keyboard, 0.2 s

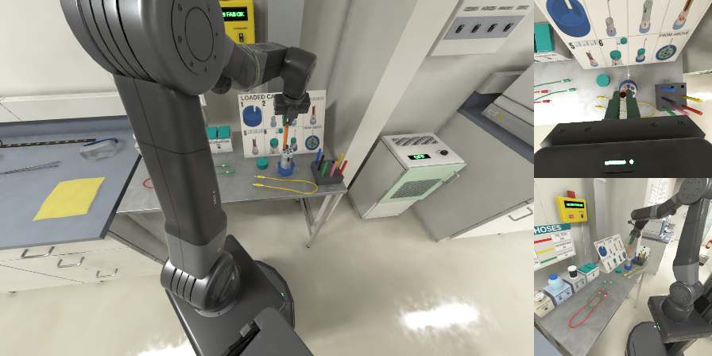R 75 390 583, -4 94 34, 99 0 11, 10. Base. Camera 664, 0 78 63, 100 0 0

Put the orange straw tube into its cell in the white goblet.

> f5 x10
